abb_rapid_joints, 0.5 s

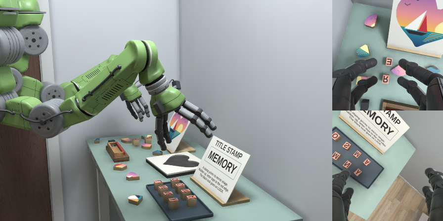R joints 17 -7 75 63 145 130 154, 591 -301 1030, 48 5 -88, 74 -56 37, 126, tips 18 -74 147, 18 74 147, -18 74 147, -18 -74 147. L joints 29 -34 88 61 147 109 -131, 492 410 935, 39 16 -91, 38 -93 0, 36, tips 18 26 146, 18 -26 146, -18 -26 146, -18 26 146. Torso joints 694. Base. Camera 436 -1396 1337, 9 97 -21, 100 -9 -2
T_ROB_R: MoveAbsJ [17.2,-7.3,74.8,62.8,144.6,129.8,154.5], vmax, fine, tool0;
T_ROB_R: g_MoveTo 126.1;
T_ROB_R: Set_thumb [18.4,-73.8,146.7];
T_ROB_R: Set_index [18.4,73.7,146.7];
T_ROB_R: Set_middle [-18.4,73.7,146.7];
T_ROB_R: Set_ring [-18.4,-73.6,146.7];
T_ROB_L: MoveAbsJ [28.9,-34.3,87.8,61.4,147.5,109.4,-131.3], vmax, fine, tool0;
T_ROB_L: g_MoveTo 36.3;
T_ROB_L: Set_thumb [18.4,26.0,146.3];
T_ROB_L: Set_index [18.4,-26.2,146.5];
T_ROB_L: Set_middle [-18.4,-26.2,146.5];
T_ROB_L: Set_ring [-18.4,26.4,146.4];
Set_torso [694.5];
Set_base [0.0,0.0,0.0];

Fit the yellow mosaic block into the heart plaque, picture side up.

T_ROB_R: MoveAbsJ [17.8,-8.1,75.4,63.3,144.7,130.2,153.8], vmax, fine, tool0;
T_ROB_L: MoveAbsJ [28.9,-35.6,88.3,62.6,147.4,109.7,-131.4], vmax, fine, tool0;
T_ROB_L: Set_thumb [18.4,26.2,146.3];
T_ROB_L: Set_index [18.4,-26.5,146.5];
T_ROB_L: Set_middle [-18.4,-26.5,146.5];
T_ROB_L: Set_ring [-18.4,26.7,146.5];
Set_base [41.5,31.0,0.0];
